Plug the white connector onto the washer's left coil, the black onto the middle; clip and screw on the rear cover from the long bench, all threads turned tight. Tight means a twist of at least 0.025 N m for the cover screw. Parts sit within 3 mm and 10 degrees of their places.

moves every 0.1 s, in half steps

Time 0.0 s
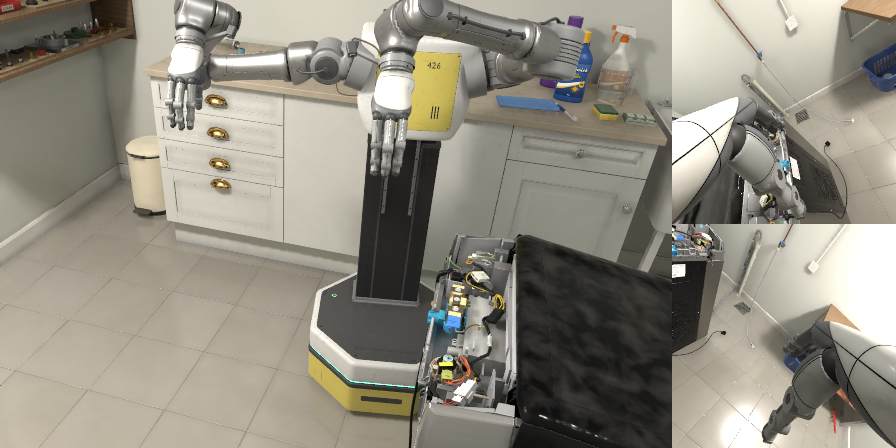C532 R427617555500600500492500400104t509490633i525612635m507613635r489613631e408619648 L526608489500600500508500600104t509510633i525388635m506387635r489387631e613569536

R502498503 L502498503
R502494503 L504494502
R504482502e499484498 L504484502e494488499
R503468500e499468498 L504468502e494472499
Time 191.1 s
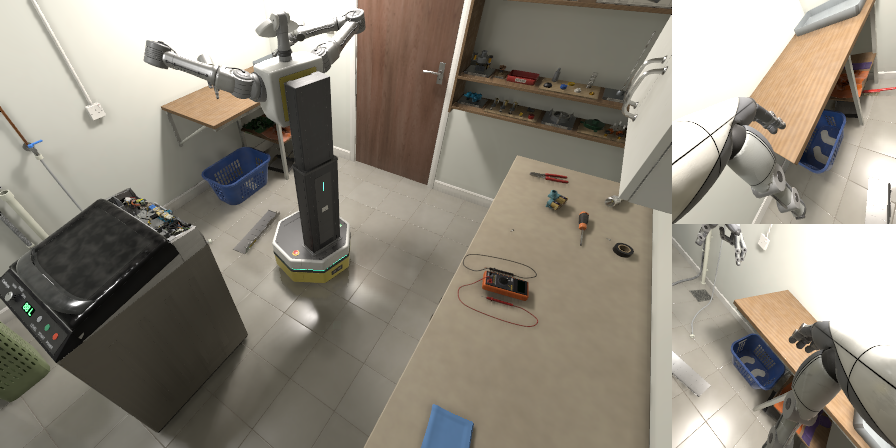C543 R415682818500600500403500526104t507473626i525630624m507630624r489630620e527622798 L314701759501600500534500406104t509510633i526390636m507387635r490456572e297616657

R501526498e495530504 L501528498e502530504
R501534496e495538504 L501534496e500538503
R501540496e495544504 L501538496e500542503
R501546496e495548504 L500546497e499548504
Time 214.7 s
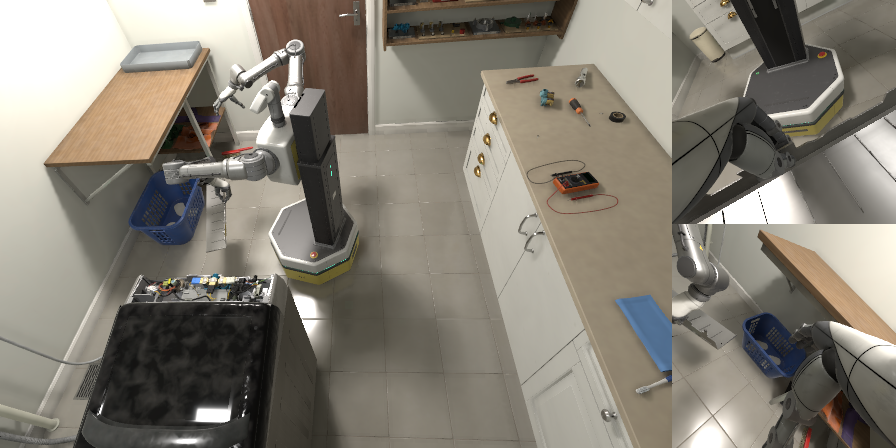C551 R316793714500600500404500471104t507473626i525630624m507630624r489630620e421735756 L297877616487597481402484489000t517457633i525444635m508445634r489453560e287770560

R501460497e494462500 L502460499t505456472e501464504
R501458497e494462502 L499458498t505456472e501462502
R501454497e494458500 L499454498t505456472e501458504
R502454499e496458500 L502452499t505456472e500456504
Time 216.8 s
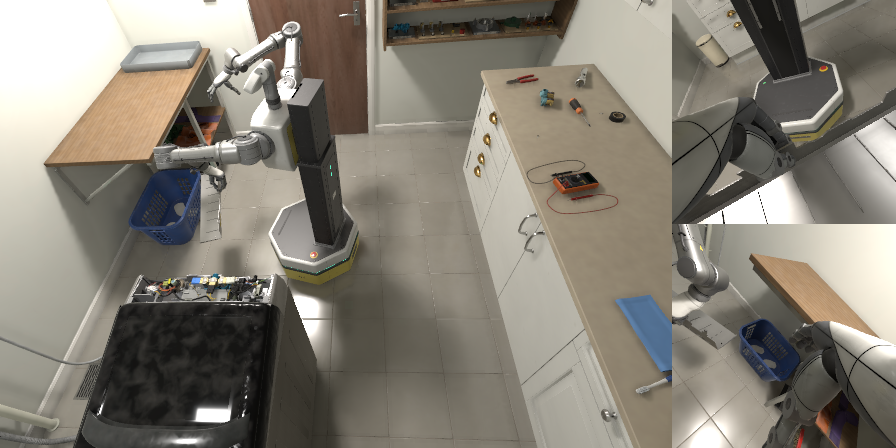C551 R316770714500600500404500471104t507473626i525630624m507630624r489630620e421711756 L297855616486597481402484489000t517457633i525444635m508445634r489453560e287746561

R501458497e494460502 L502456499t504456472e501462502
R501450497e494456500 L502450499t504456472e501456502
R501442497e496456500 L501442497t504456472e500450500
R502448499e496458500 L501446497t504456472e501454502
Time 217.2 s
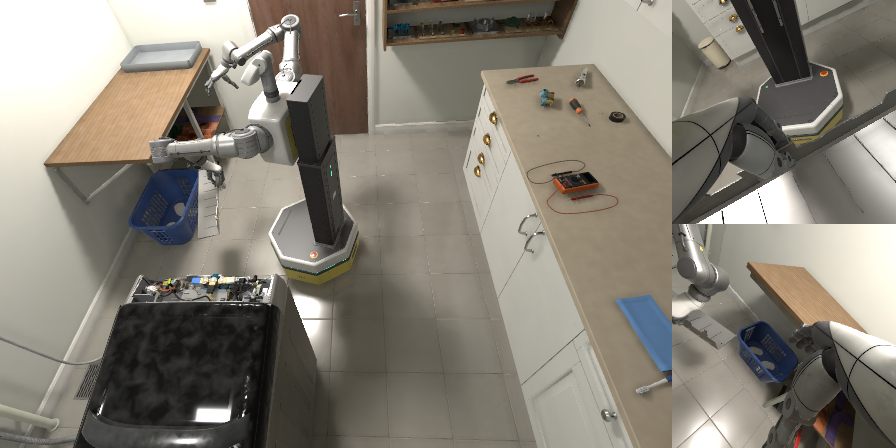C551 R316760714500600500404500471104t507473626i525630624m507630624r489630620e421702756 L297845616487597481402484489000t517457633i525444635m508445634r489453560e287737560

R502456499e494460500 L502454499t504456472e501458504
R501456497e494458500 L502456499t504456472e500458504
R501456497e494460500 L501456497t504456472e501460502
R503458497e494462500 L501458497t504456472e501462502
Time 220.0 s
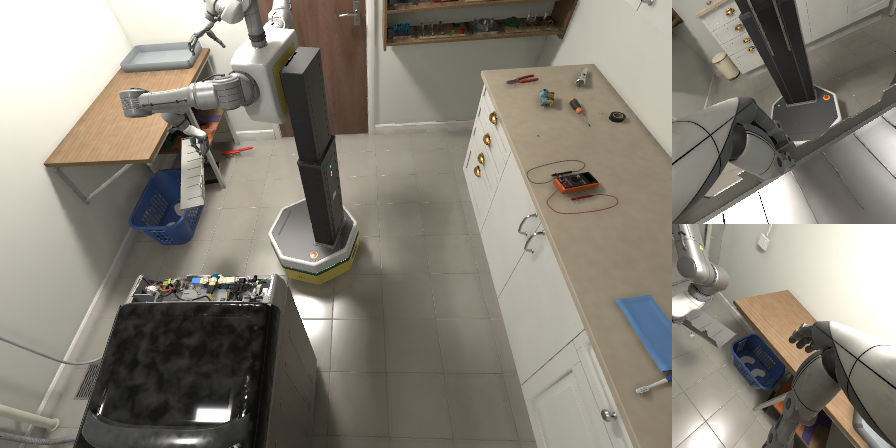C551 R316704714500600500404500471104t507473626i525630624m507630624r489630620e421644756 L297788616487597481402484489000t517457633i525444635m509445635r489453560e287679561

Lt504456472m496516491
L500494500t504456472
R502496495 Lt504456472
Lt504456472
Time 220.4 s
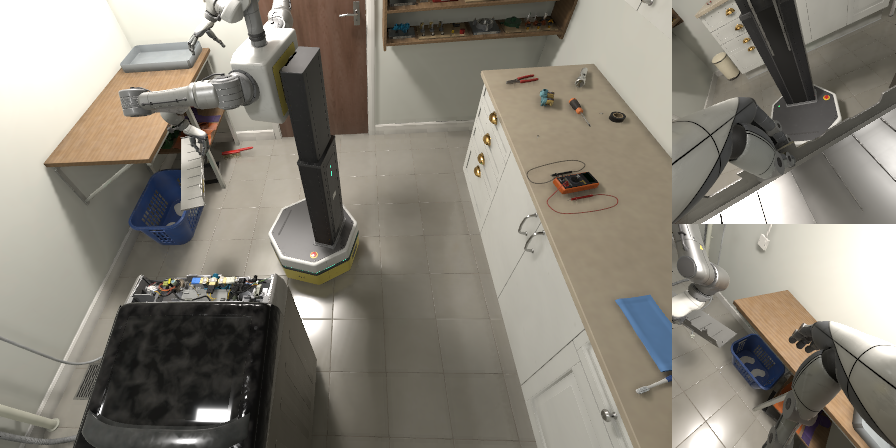C551 R316704714500600500404500471104t507473626i525630624m507630624r489630620e421643756 L297788616487597481402484489000t517457633i525444635m508445635r489453560e287679561

Rt500497498i500501499m500501499r500502499 Lt504456472
R499484498500504500500t500495494i500504496m500505496r500505496 L503490497497496503500t504456472
R494468500500510500500t500495495 L500482496496492506500t504456472
R486446503500516500500m500503498 L499466492494484511500t504456472
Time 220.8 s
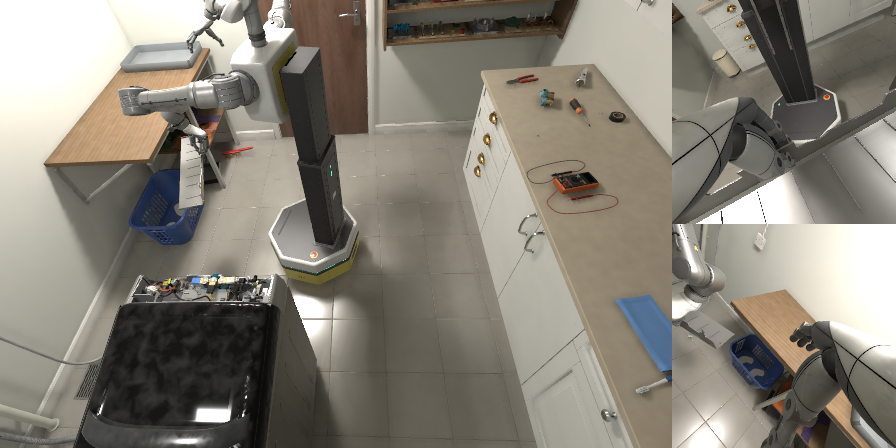C551 R315701715500600500403500474104t508479626i525632621m507633621r488634617e421643756 L297787616485597479403482486000t517457633i525444635m508445635r489453560e287677561

R480430504501522502500 L496452491491476514500t504456472
R484438502501520502500i500501500 L496444489488470518500t504456472
R491458499500512500500 L496442489486468519500t504456472e503434501
R497480499502506499500 L494442491488468518500t504456472e504436505
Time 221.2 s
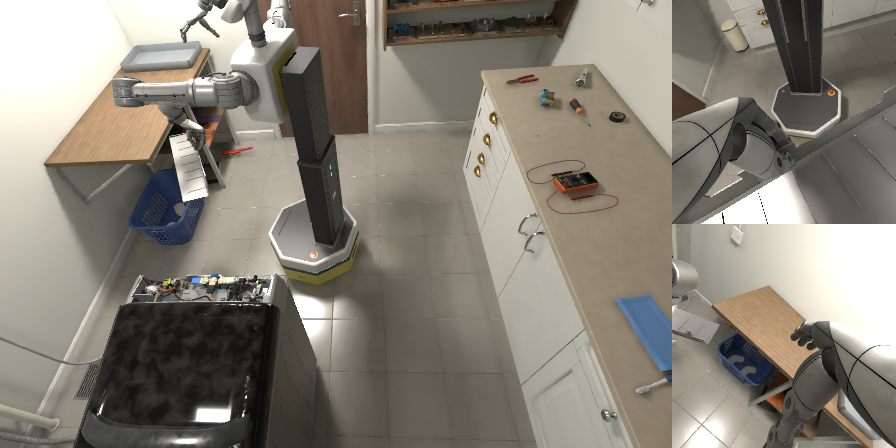C551 R311689716500600500401500486104t506469623i525634620m507634621r488635616e418640755 L295776614479593468410469469000t517457633i525444635m508445635r489453560e287665559

R500492500t500499497 L493446494488468518500t504456472e507438506
L486452497490466517500t504456472e507446508
L478458498491466516500t504456472e507456508
L475464501494466517500t504456472e507462508
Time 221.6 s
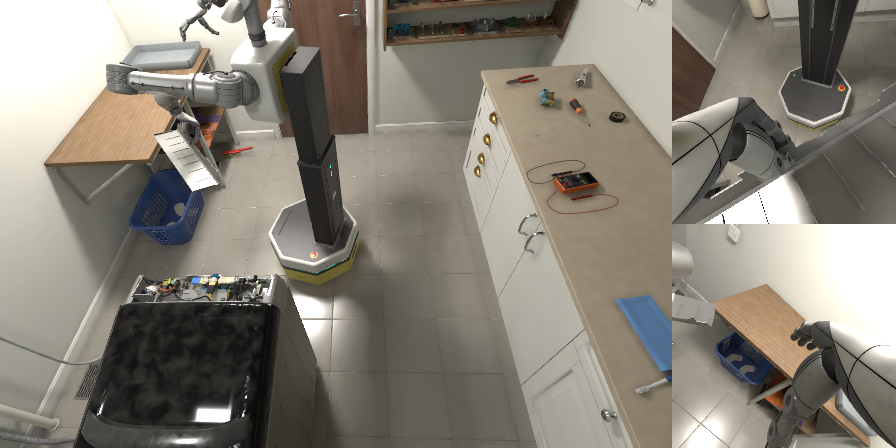C551 R311689716500600500401500487104t506468620i525634620m507634621r488635616e418640755 L292766613478587457424457451000t517457633i525444635m508445635r489453560e288653560

L474468504496468517500t504456472e507466508
L474468504496468517500t504456472e508468510
L474470504496466517500t504456472e509468512
L473470507496466517500t504456472e509470512
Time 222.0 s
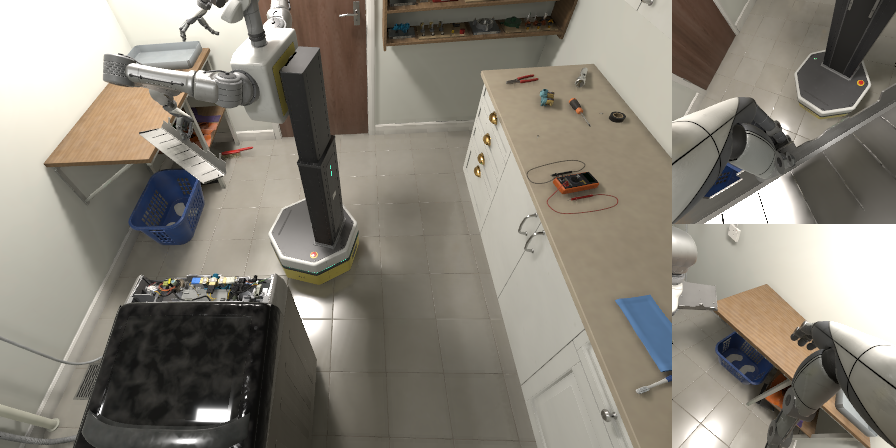C551 R311689716500600500401500487104t506468620i525634620m507634621r488635616e418640755 L286760614479584449445447436000t517457633i525444635m508445635r489453560e290645561

L473472509498466516500t504456472i495523488e509472512
L476476510502466516500t504456472e508476510
L478478509504466516500t504456472e508478510
L478478509504466516500t504456472e510474509
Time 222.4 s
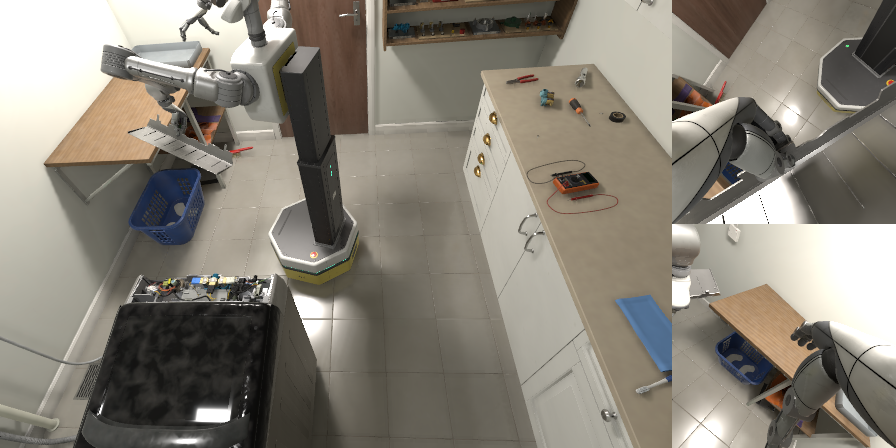C551 R311689716500600500401500487104t506468620i525634620m507634621r488635616e418640755 L280755616483582445469443424000t517457633i525444635m508445635r489453560e292639562

L478480509504464516500t504456472e509478512
L478480509504464516500t504456472e509480512
L480482508505466513500t504456472e508482510
L480482510509466512500t504456472e507484508
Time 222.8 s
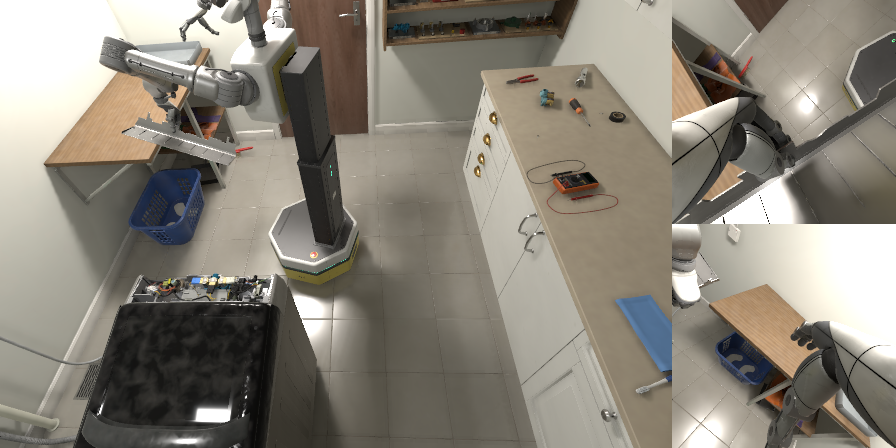C551 R311689716500600500401500487104t506468620i525634620m507634621r488635616e418640755 L275752618489582445496444417000t517457633i525443635m508445635r489453560e294634564

L483484511512466513500t504456472e502494495
L483486511512466513500t504456472e494510479
L485490510512466513500t504456472e491516478
L485490510513466512500t504456472e495510487
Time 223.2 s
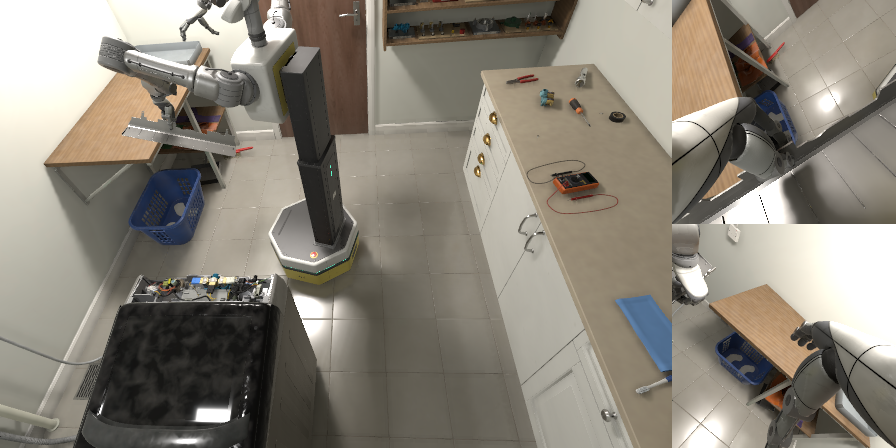C551 R311689716500600500401500487104t506468620i525634620m507634621r488635616e418640755 L271749621494586450522452415000t517457633i525443635m508445635r489453560e294634561

L486488512513466510500t504456472e496506491
L486488512514466509500t504456472e496508489
L486488512516468509500t504456472e494512485
L486488512518468508500t504456472e494516479
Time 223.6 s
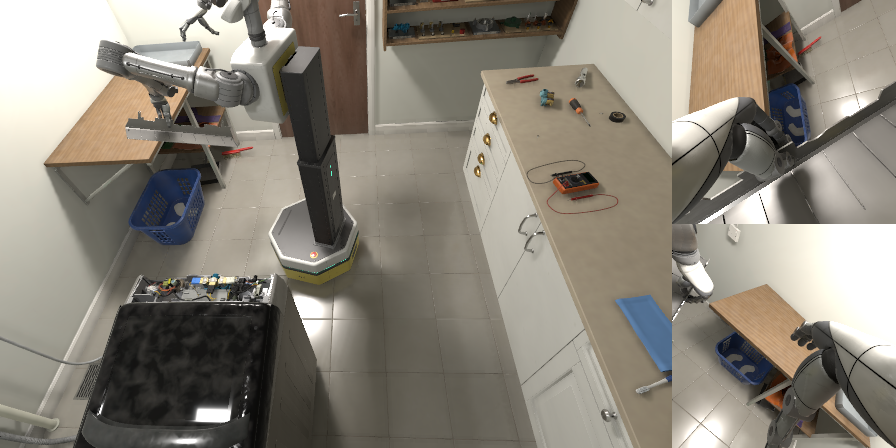C551 R311689716500600500401500487104t506468620i525634620m507634621r488635616e418640755 L268748625499591458546463419000t517457633i525443635m508445635r489453560e293635557

L486486512518468508500t504456472e493518477
L486488512520468507500t504456472e491524478
L486488514523470508500t504456472e490526476
L486488512523470508500t504456472
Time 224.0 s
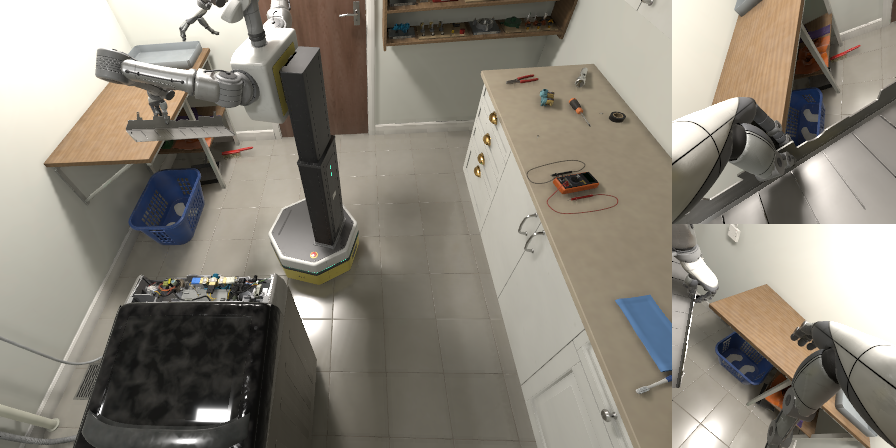C551 R311689716500600500401500487104t506468620i525634620m507634621r488635616e418640755 L264746629501596472566478428000t517457633i525443635m508445635r489453560e291639552

L486486512522470506500t504456472
L486484512521470504500t504456472
L488482513524470506500t504456472
L487480512527472504500t504456472
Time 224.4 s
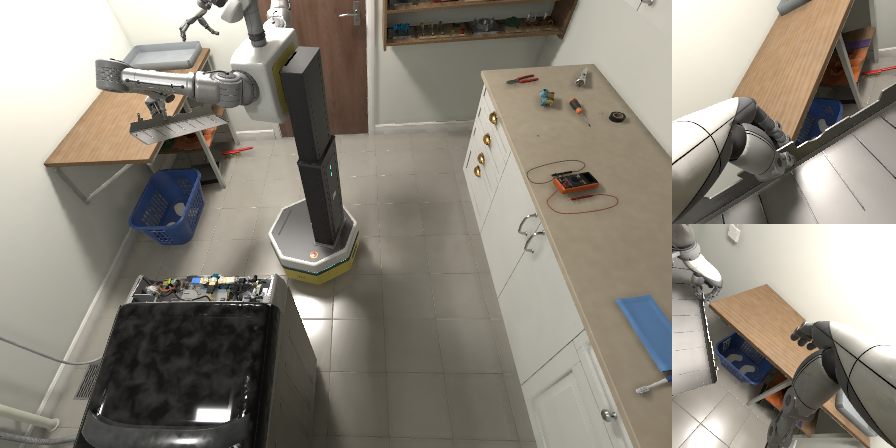C551 R311689716500600500401500487104t506468620i525634620m507634621r488635616e418640755 L261743633501599488581493442000t517457633i525444635m508445635r489453560e290645546

L487478510527474504500t504456472i495522488
L487478512527474504500t504456472
L487478512527474504500t504456472
L494476511526478507500t504456471e496534480
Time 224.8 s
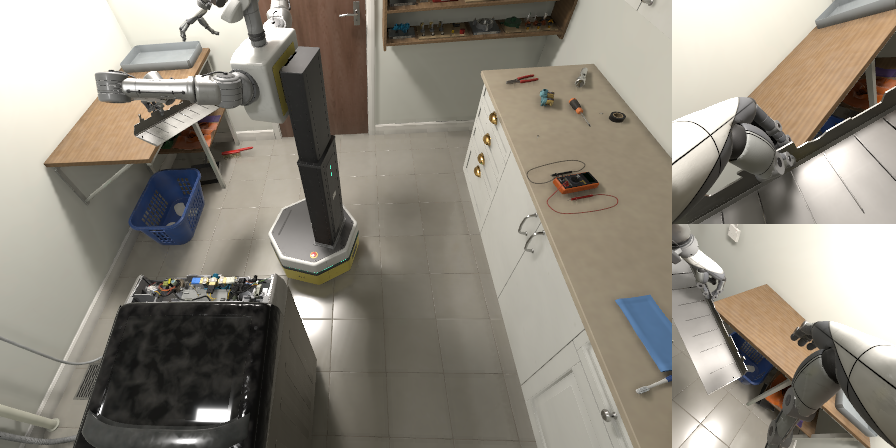C551 R311689716500600500401500487104t506468620i525634620m507634621r488635616e418640755 L258739637498600508591506459000t517457633i525444635m508445635r489453560e289652540

L499470507524482512500t504456471e498526479
L508462503519488520500t504456471e499520487
L519454499512496530500t504456471e500510489
L526448496507502534500t504456472e501504491
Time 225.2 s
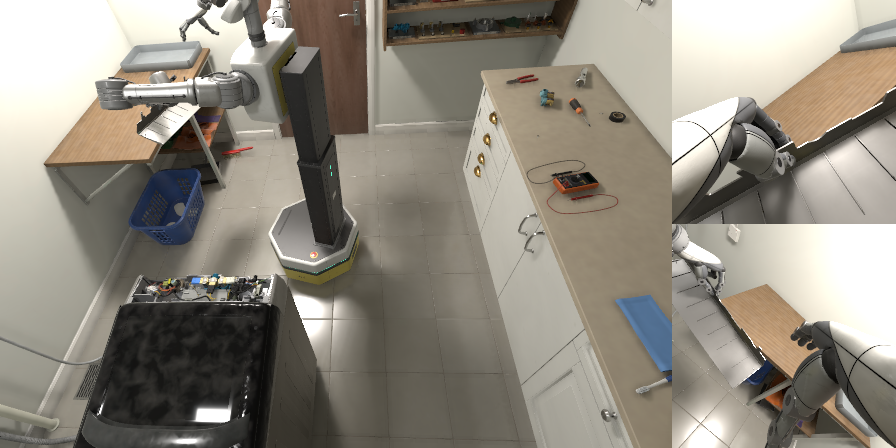C551 R311689716500600500401500487104t506468620i525634620m507634621r488635616e418640755 L258731639481596520592524469000t517456633i525444635m508445635r489453560e289656537

L528446495506504536500t504456472e500502496
L528448495506506536500t504456472e501502502
L526450496506506536500t504456472m497517491e500504504
L526450496504504537500t504456472e498504505
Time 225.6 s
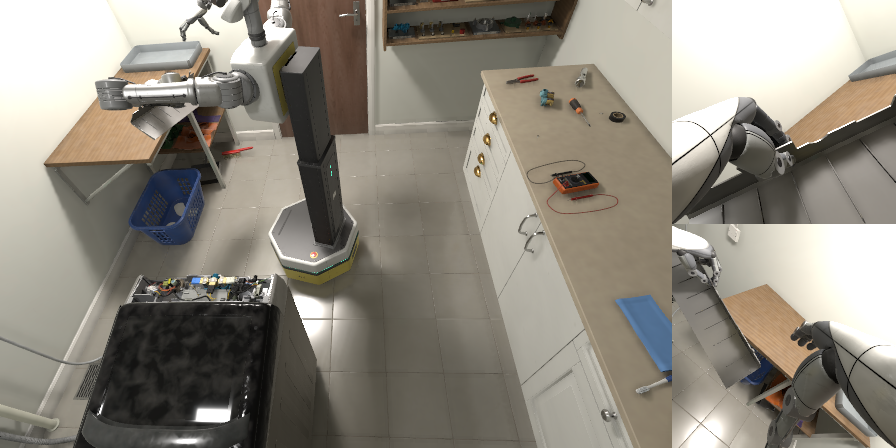C551 R311689716500600500401500487104t506468620i525634620m507634621r488635616e418640755 L262720638457587525580549467000t517456633i525444635m508444635r489453560e289656536

L526452496503504535500t504456472i495521489m497518490e498504512
L526450496505504535500t504456472e499502513
L526448496506504536500t504456472e497504510
L526450494507504538500t504456472m498518490e498506512
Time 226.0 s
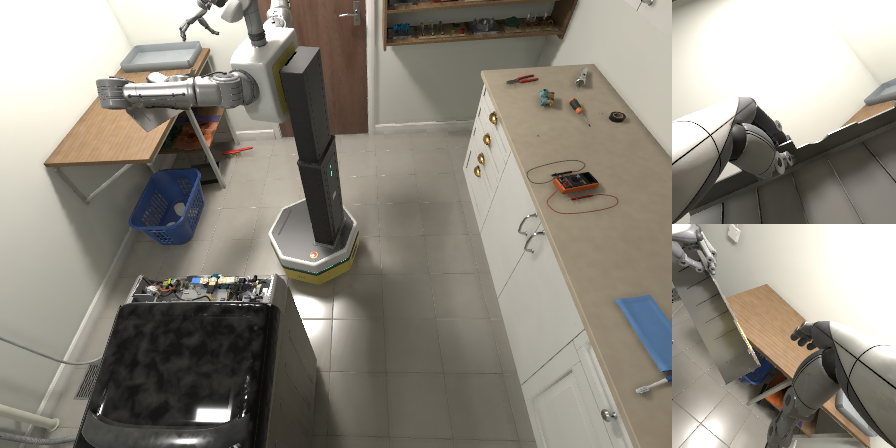C551 R311689716500600500401500487104t506468620i525634620m507634621r488635616e418640755 L267709638436571528563570467000t518456633i525444635m507444635r489453560e288656538

L524450495505504539500t504457472e498500516
L527456493504506537500t504457472e499498518
L531464492506506536500t503457472e497508514
L536480488508508536500t503457473e496524512
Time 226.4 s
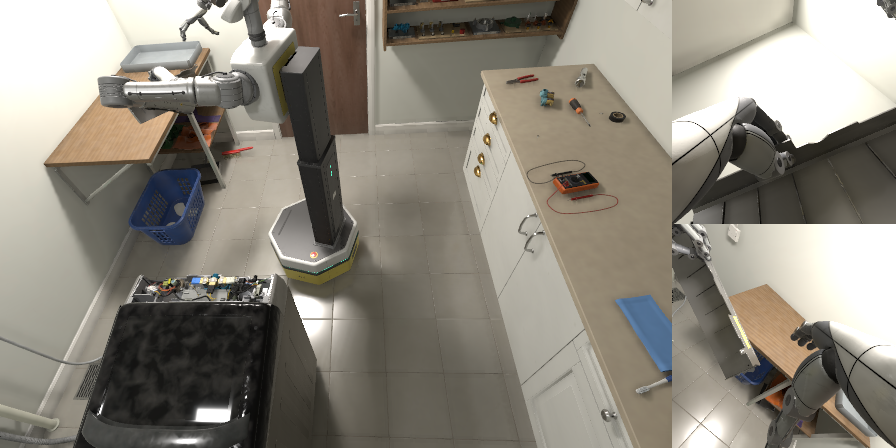C551 R311689716500600500401500487104t506468620i525634620m507634621r488635616e418640755 L272699637420550533540586467000t518456633i525444635m507444636r489453560e288656541

L541492484508510536500t503457473e496550500
L545500482508512536500t503457473e495566487
L544506480508512536500t503458473e498578479
L545506482508514536500t503458473e503578475
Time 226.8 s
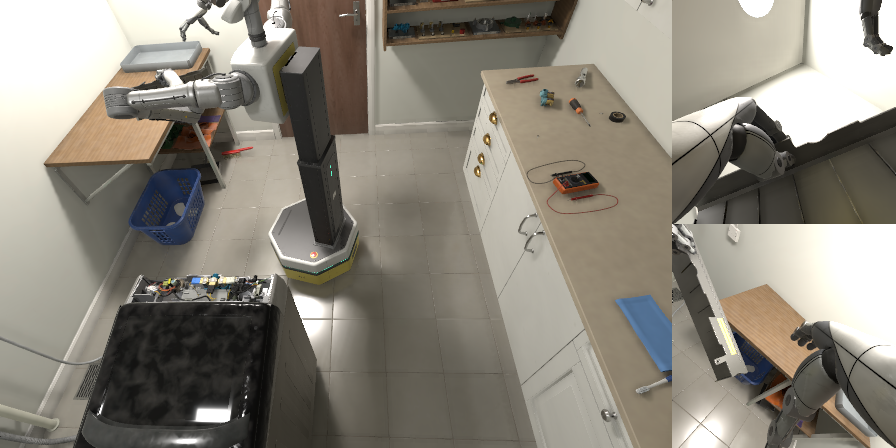C551 R311689716500600500401500487104t506468620i525634620m507634621r488635616e418640755 L280697635413526542514594469000t518456633i525444635m507443636r489453560e287668540

L545506482508514536500t503458473m498519489e507572474
R503498497 L545506482508512536500t503458473m498520488e509570468
L543506483507512538500t503458473e513568469
R500496496 L541504484507514538500t503458473e516558464
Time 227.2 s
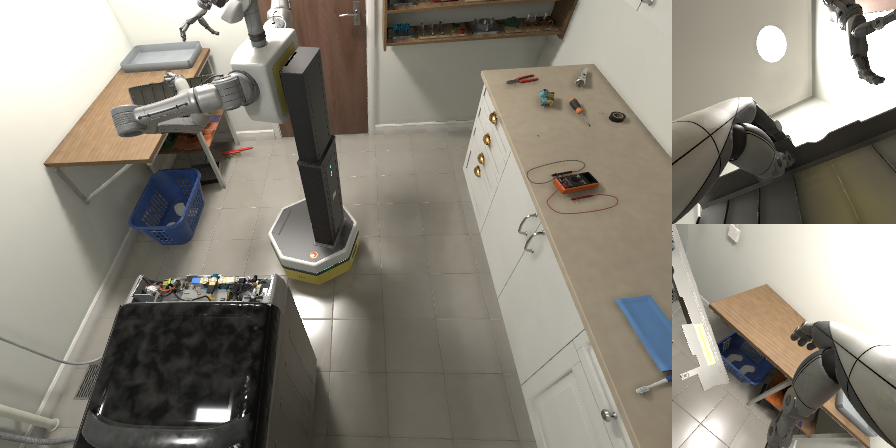C551 R311689716500600500401500487104t506468620i525634620m507634621r488635616e418640755 L290698632414501550486595474000t518455633i525444635m507443636r489453560e289683534

R499498492497500499500 L543504483508514536500t503458473e516552465
R496500474493502494500 L540504482508514536500t503458474m497521487e513534478
R489500451488504487500 L538504483506512536500t503458474e506514493
R481502426484508481500 L539506484506512536500t503459474e500502506
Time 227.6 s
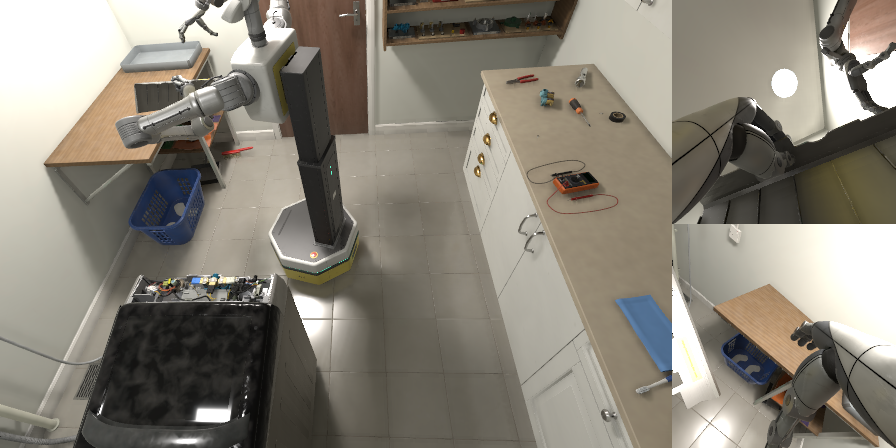C551 R310689711505600496401504489104t506468620i525634620m507634621r488635616e413640755 L299697629422476557459589481000t518455633i525444635m508443636r489453560e291690529

R474502409478510478500 L537506485507512534500t503459474e497498510
R481500430483506485500 L524502490505510524500t502459474
R494498468493502492500 L511500496t502459474
R503496492 Lt502459474m497522486
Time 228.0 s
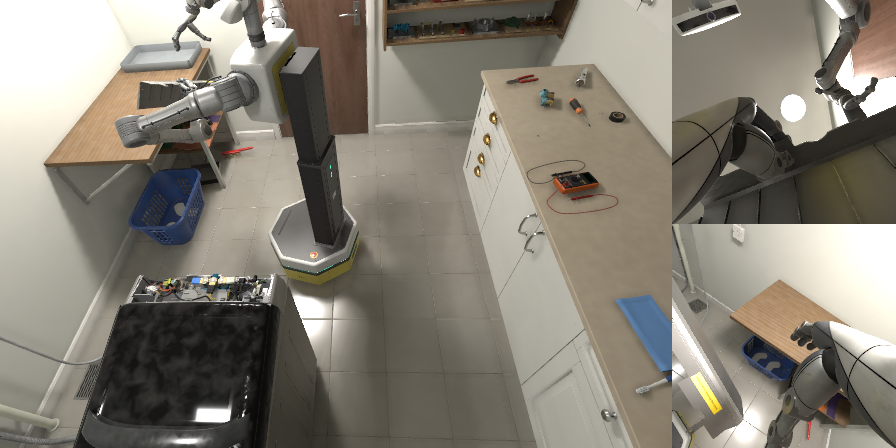C551 R306690697516598485401515492104t506468620i525634620m507634621r489635616e401639753 L304698627431462561443581487000t518455633i525444635m508443636r489453560e291689530

Lt502459474i495521489
L502496499t502459474
R502500499 Lt502459474
L499498496t502459474
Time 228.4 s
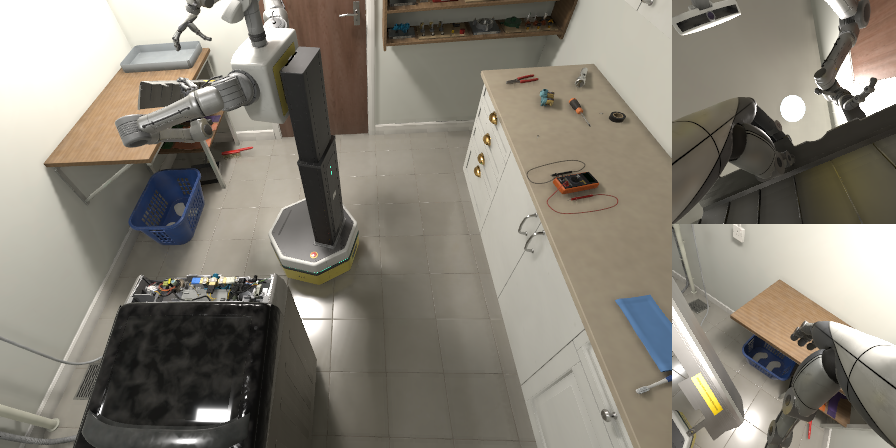C551 R307690697516597484401515492104t506468620i525634620m507634621r489635616e401639753 L305698627431462561443581487000t518455633i525444635m507443636r489453560e291689530

L500496496t502459474
L500496496503498501500t502459474
R504498499 Lt502459475
Lt502459475
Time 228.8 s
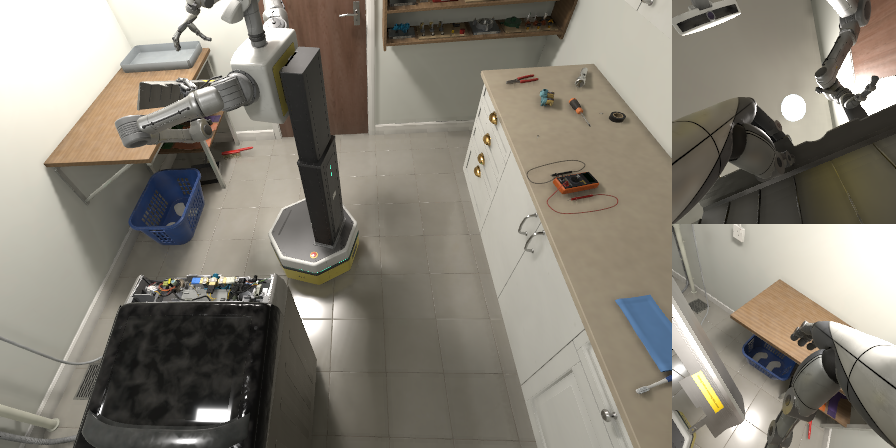C551 R307690697516597484401515492104t506468620i525634620m507634621r489635616e401639753 L304698627430461561443581487000t518455633i525444635m507443636r489453560e291690529

Lt502459475
R497500482497502497500 L509498496502502506500t502459475
R486502443486506486500 L524500490504508520500t502459475
R476504408478510478500e415492476 L535502486506512532500t502459475
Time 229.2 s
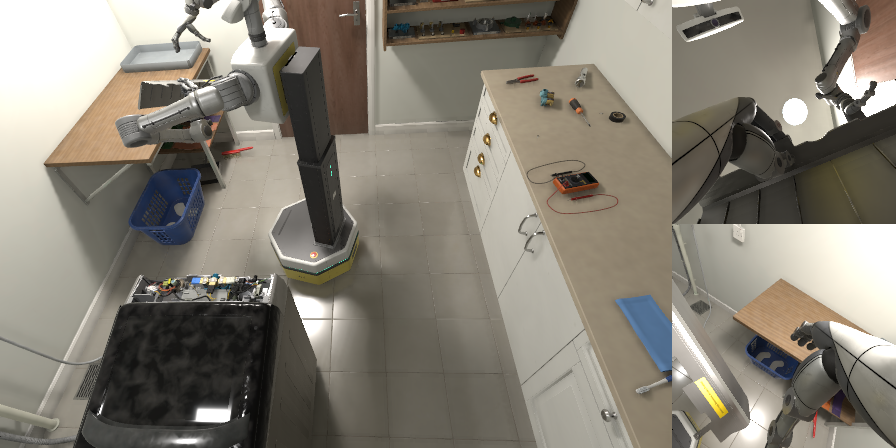C551 R306690693519596480402518493104t506468620i525634620m507634621r489635616e397639752 L307698627434457562438578489000t518455633i525444635m507443636r489453560e291689530

R470506393474510474500 L538502483508512536500t502459475e503504490
R472506393474510474500 L538500483509512538500t502459475m498522485e503504492
R475504394475510476500 L539502484509512538500t502460475m498523485
R477504399475512476500 L536498488506510532500t502460475
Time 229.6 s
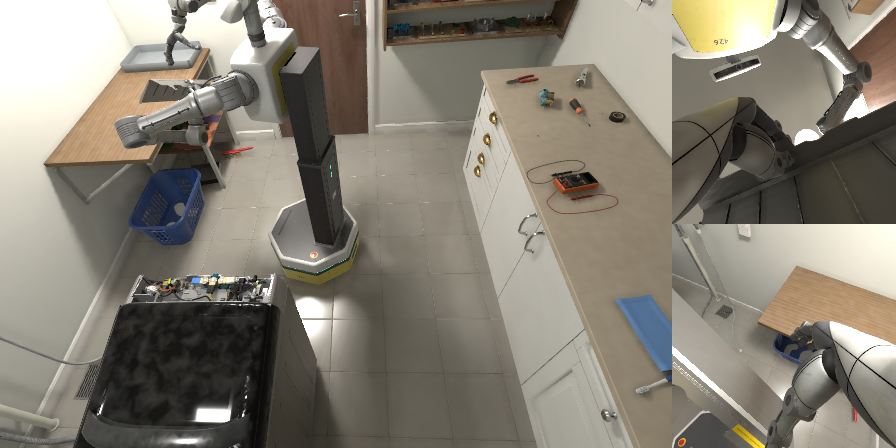C551 R300691670535585461407536496104t506468620i525634620m507634621r489635616e378638745 L315698623453439564420560499000t518455633i525443635m506443636r489453560e291689529

R477506404475512476500 L527498493505508524500t502460475m499522486
R478506414478510478500 L517498495504506516500t501460475
R485504435483506485500 Lt501460476
R493502460490504491500 Lt501460476
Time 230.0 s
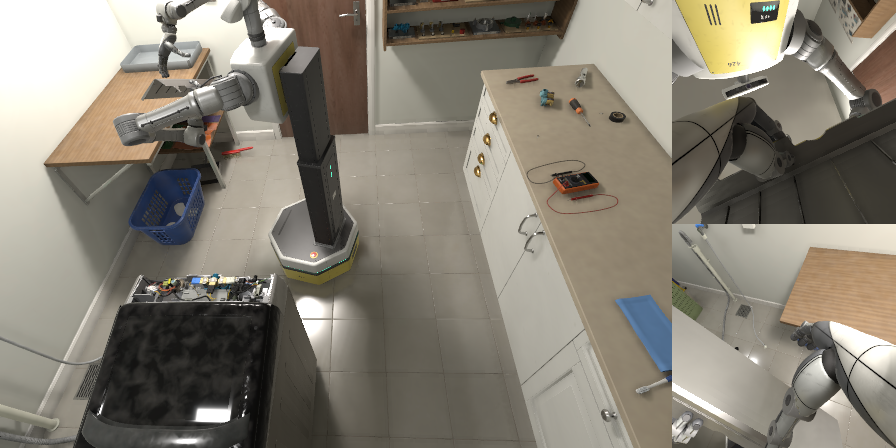C551 R295692651545572447414550495104t506468620i525634620m507634621r489635616e364641738 L319698622464433564413550503000t518455633i525443635m506443636r489453560e290687530

R500500483 Lt501460476
Lt501460476
Lt501460476m499522486
Lt501460476
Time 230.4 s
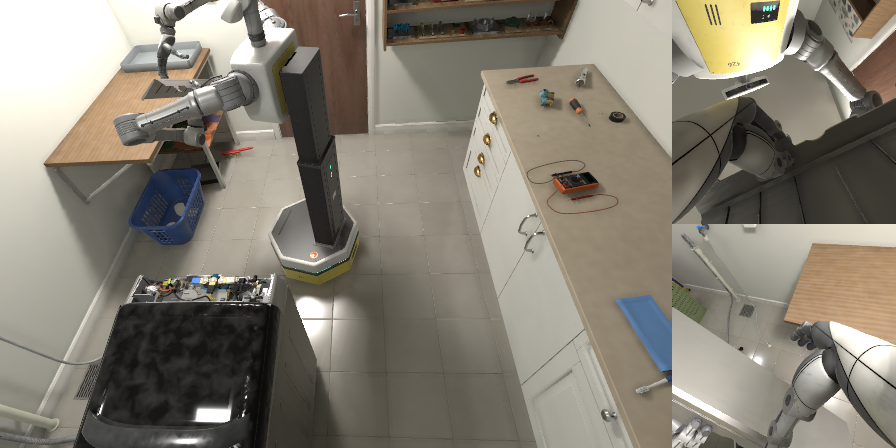C551 R295692649546570445414552495104t506468620i525634620m507634621r489635616e362641737 L320698622464433564413550503000t518455633i525443635m506443636r489453560e290687530

R502498499 Lt501460476
Lt501460476m498523485
R504496499 L504496500t501460476
Re499496496 L507496501t500460476
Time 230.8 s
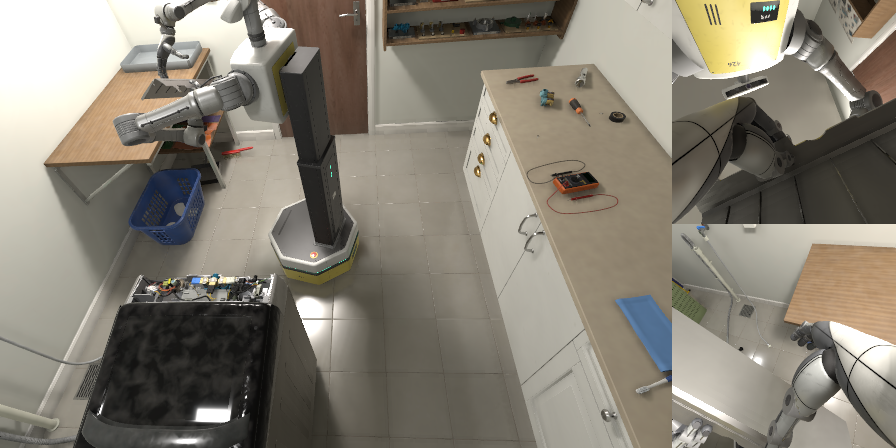C551 R295692649545570445414552495104t506468620i525634620m507634621r489635616e362641737 L319698622464433564413550503000t518455633i525443635m507443636r489453560e290687530

Lt500460476
Lt500460476
Lt500461476m498523484
R504498499 Lt500461476
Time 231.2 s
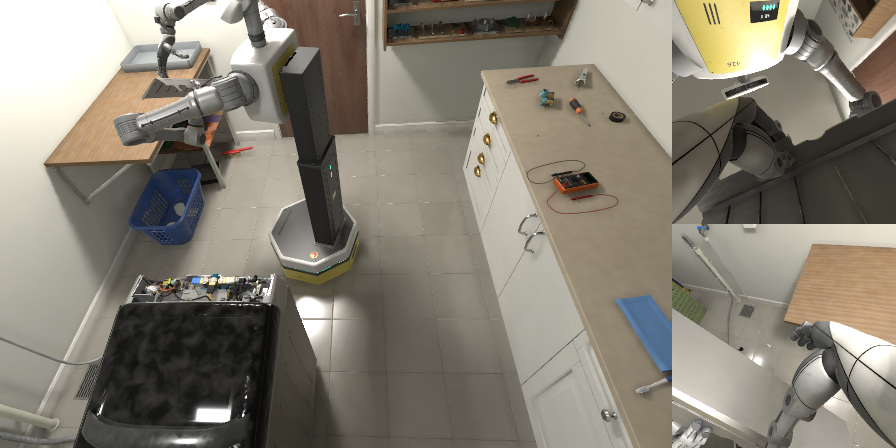C551 R295692649545570445414551495104t506468620i525634620m507634621r489635616e363641737 L320698623464433564413550503000t518455633i525443635m507443636r489453560e290687530

R512510491 Lt500461476
R523524482497500499500 Lt500461476m498523485
R536542471497498497500 Lt500461476
R545554461496498495500 Lt500461476
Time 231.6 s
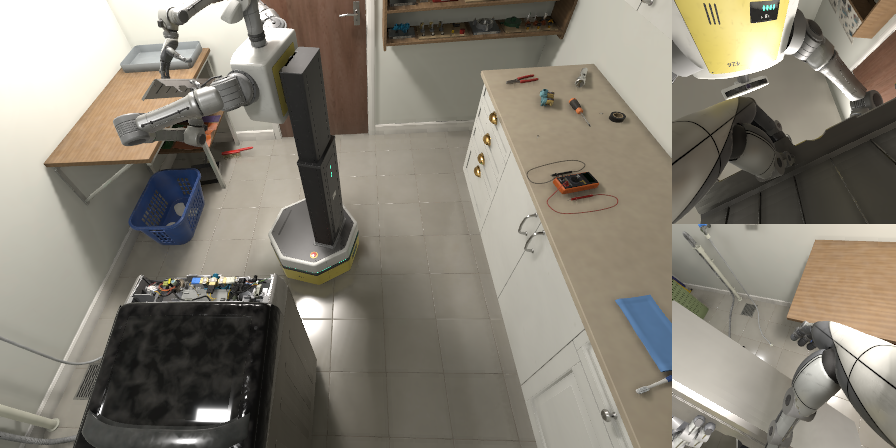C551 R299697646546569444415552494104t506468620i525634620m507634621r489635616e363642738 L320698623464433564413550503000t518455633i525443635m507443636r489453560e290687530

R541552462 Lt500461477
R530538468 Lt500461477
R526532473 Lt500461477
R526528474 Lt500461477m498523484
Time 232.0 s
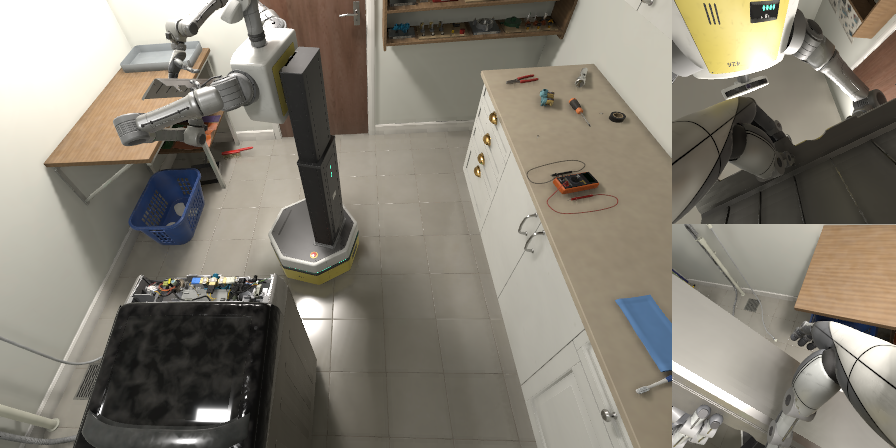C551 R306706639548568444416554493104t506468620i525634620m507634621r489635616e361646737 L320698623464433564413550503000t518455633i525443635m507443636r489453560e290687530

R522522478e488504492 Lt500461477
R516518485 Lt500461477
R509508490 Lt499461477
Lt499461477
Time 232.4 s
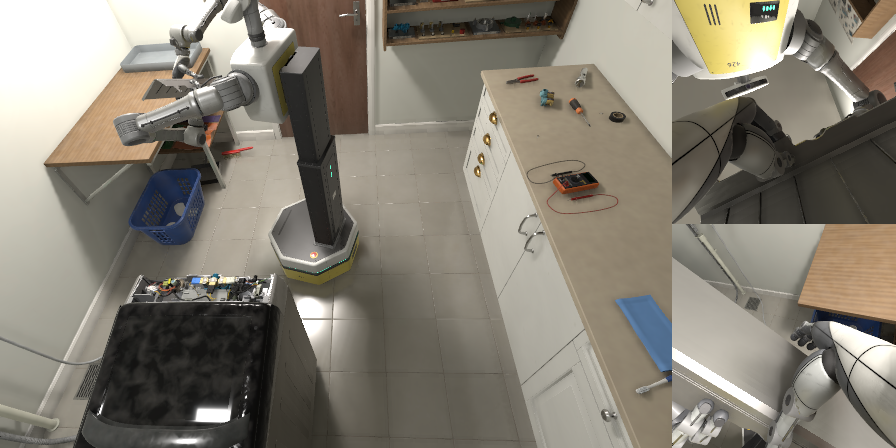C551 R309710635548568444416554493104t506468620i525634620m507634621r489635616e359646737 L320698622464433564413550503000t518455633i525443635m506444636r489453560e290687530

R504500499 Lt499461477
Ri500498501m500499501r500499501 Lt499461477
Ri500495504m500495504r500495504 Lt499461477
Ri500492506m500492506r500492507 Lt499461477
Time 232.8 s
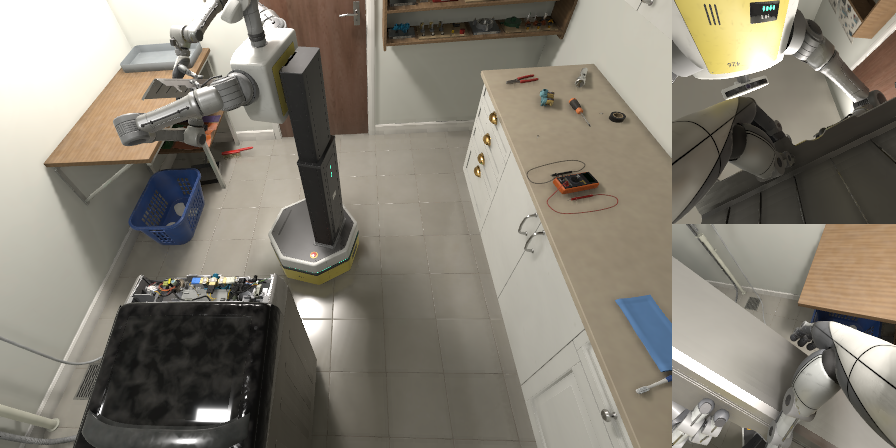C551 R309711635548568444416554493104t506468619i525632621m507633622r489634617e359646737 L320698622464433565413550503000t518455633i525443635m506444636r489453560e290687530

Ri500490508m500490508r500490508 Lt499461477
Ri500489508m500489508r500489508 Lt499461477
Ri500488507m500489507r500489507 Lt499461477
Rt500505504i500497501m500500499r500495503 Lt499461477
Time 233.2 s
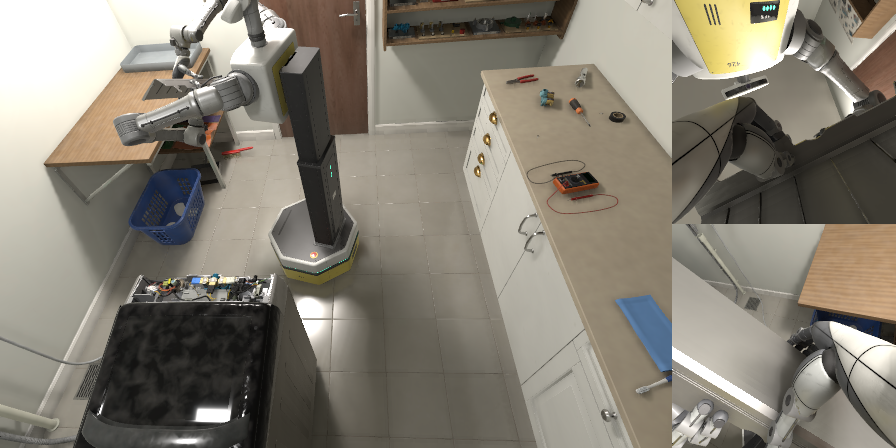C551 R309711635548568444416554493104t506467619i525623629m507621631r488622627e359646737 L320698622464433565414550503000t518455633i525443635m506444636r489453560e290687530

Rt499522511i500490502m500498498r500496501 Lt498462477
Rt498539516i500480504m500493499r500499500 Lt498462478
Rt498545513i499473506m500487501r501493502 Lt498462478
Rt496537508i499473506m500486502r501490503 Lt498462478
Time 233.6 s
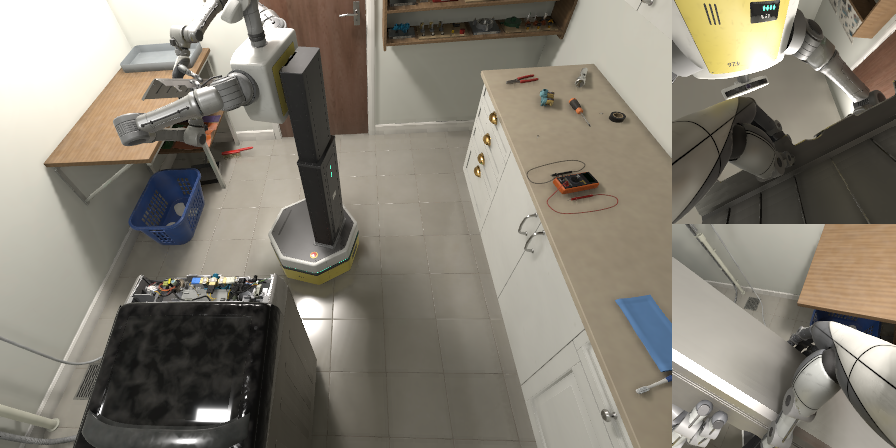C551 R309711635548568444416554493104t508481629i525621629m507620630r489621627e359646737 L320698622464433565414550503000t518455633i525443635m506443636r489453560e290687530

Rt496540507i499469507m500484503r500489503 Lt498462478m498524484
Rt496539506m500484503 Lt498462478
Rt496539506 Lt498462478
Rt495538506 Lt498462478m498524483
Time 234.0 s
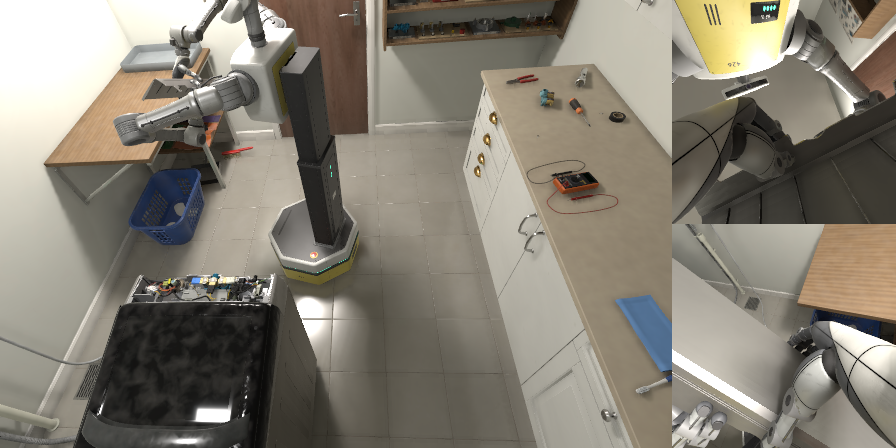C551 R309711635548568444416554493104t508481629i524620630m507618631r488619628e359646737 L320698622464433565414550503000t518455632i525443635m507443636r489453560e290687530

Rt495538507 L500500500t499468484i496519491m498521486
Rt494538507 Lt498486494i499508497m499509495
Rt494538507 Lt500501500i501500500m501500500
Rt494538507 Li501500500m501500500
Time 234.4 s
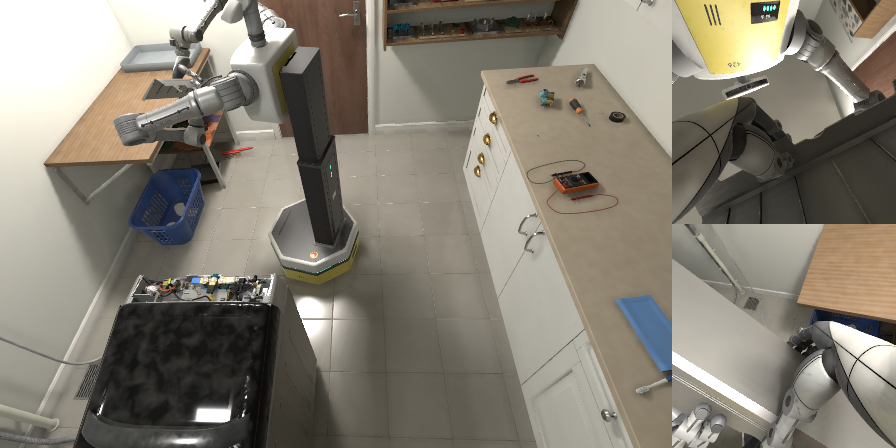C551 R309711635548568444416554494104t508480628i524619630m506617631r488618628e359646736 L320698622464433564413550504000t518456633i526441636m507441637r489453560e290688530

Rt493537507 Lt500501500i499500500m500500499
Rt493537507r501491502 Lt500501500m499500499
Rt492537506 Lt500502500i499499499m499499499
Rt492536506 Lt499507501i499496499m500495499r500501502
Rt492536506r500492502 Lt498510501i500492498m500490498r500501505
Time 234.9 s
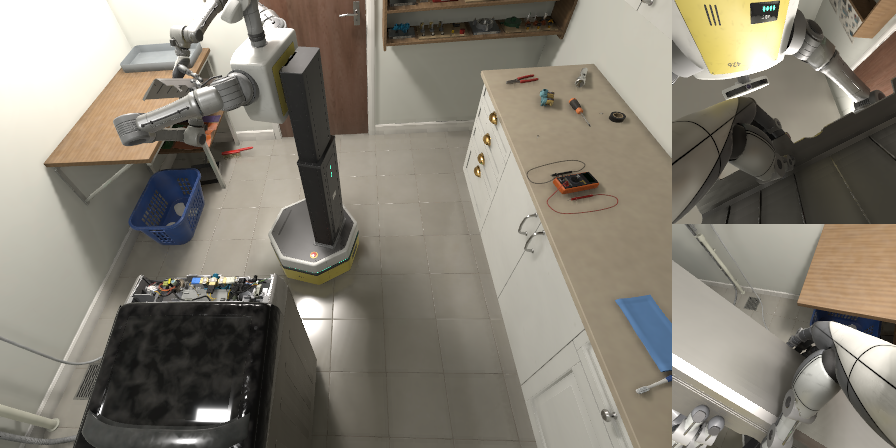C551 R309711635548568444416554494104t507478628i525618631m507616632r489617628e359646737 L320698622464432564413550504005t517459633i525437636m507438636r489454560e290688530

Rt492539506i500471505m500486502r500493502 L502500499498500501500t498513501i500488498m500487498r500502508
Rt492540506r500494502 Lt498513501i500485498m500486499r500501507
Rt492541507i499473505 Lt498511500i500489500m500491500r500501507
Rt492541507r500494502 Lt499506500i501496501m500496500r500501505
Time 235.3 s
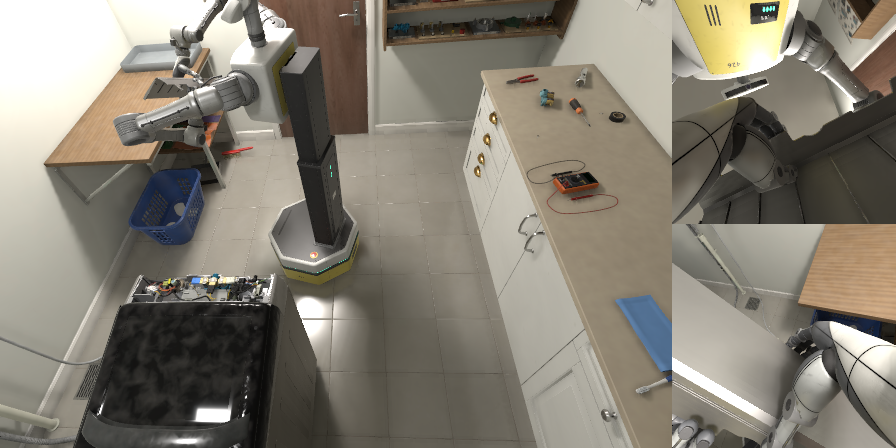C551 R309711635548568444416554493104t507477627i526616631m507614632r489616629e359647737 L320698622464433565413550503035t515474634i525422634m507422635r489456569e290687530

Rt492540506r500493502 Lm500500501r500501503
Rt492540507 Li500502501
Rt492540506r500492502
Rt492540506
Rt492540506
Rt493540506
Rt493540506m500486502 Lr501500500
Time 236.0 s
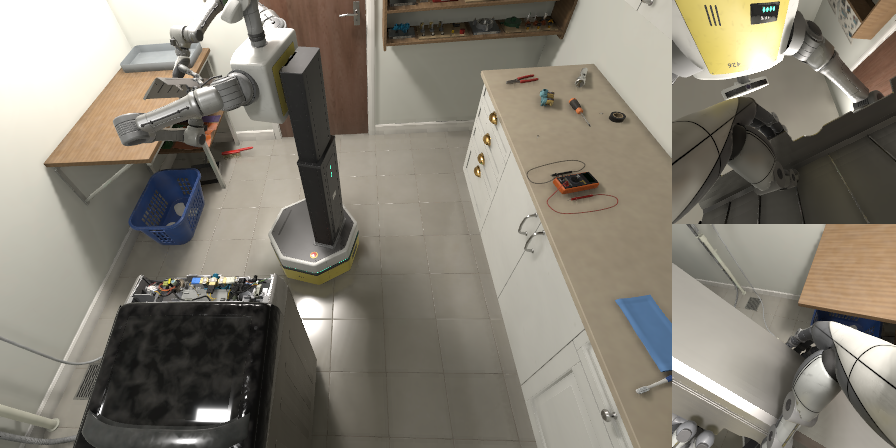C551 R309711635548567444416554493104t507478628i526617631m507615633r489616629e359647737 L320698622464433565413550503038t514476634i525423635m507422636r489457572e290687530

R499494503t493540506 L509502496
R492490507t493540506i498471505 L516506491r501500499
R483482516t493540506r500491502 L527516481r500500499
R474476521t493540506 L535524473
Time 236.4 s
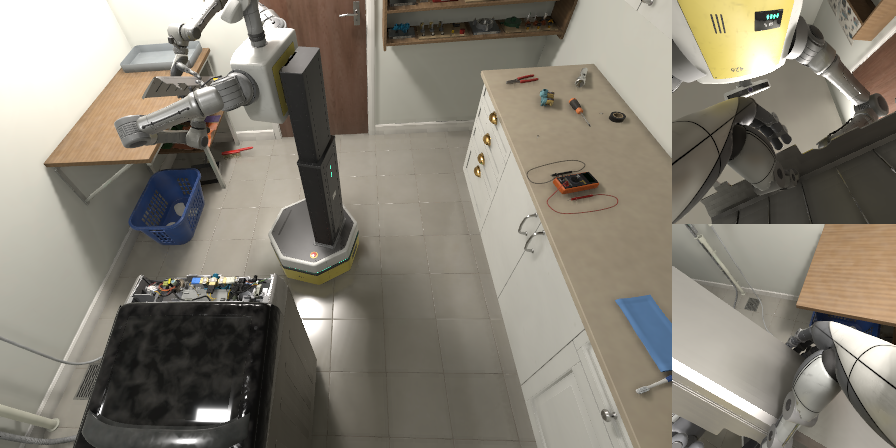C551 R306709638548568444416554493104t507478628i525617631m507615633r489616629e360646737 L324700620464433565413550503038t514476634i525423635m507422636r490457571e291689529

R476474520t493540506 L536524472r499500500
R481478518t493540506 L530518479e504516499
R488482524t493540506 L515512483499500498500
R493480535t493540506 L501506482499498496500
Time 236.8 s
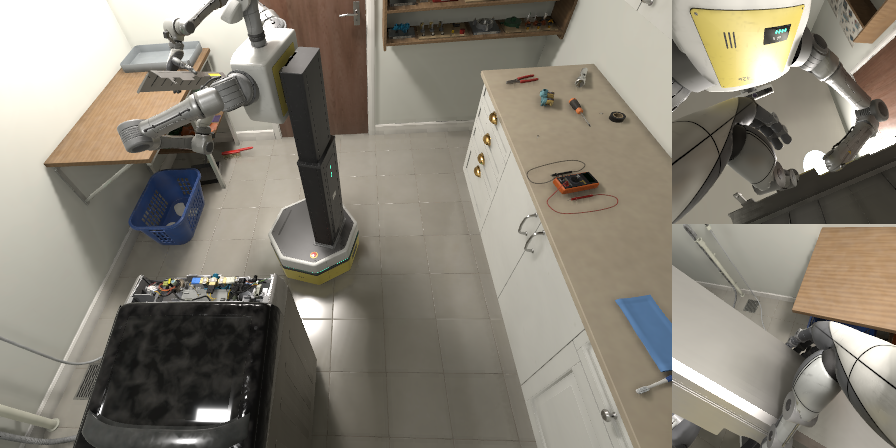C551 R302705642548568444416554493104t507478628i525617631m507615633r489616629e361646737 L328704615463434565414551503038t514476634i525423635m507422636r489457571e292693527

R494474550t493540506i499471505 L484504461497496488500
R494468565t493540506m499485501 L471504438494496479500e527498422
R492464572t493540506 L460508417491494471500e539492398
R492464572t493540506r500490503 L453510405492494469500e553490384
